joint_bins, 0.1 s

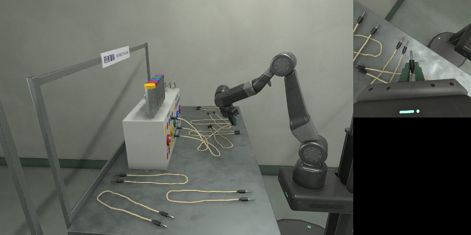R joints 23 30 87 -22 77 126, 408 -304 110, -33 -26 -91, -63 78 0, 13. Torso joints 341. Base. Camera 547 1106 686, 14 -92 -36, -99 -13 -5

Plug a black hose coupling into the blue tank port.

120 124 131 124 124 115 0 128 128 128 128
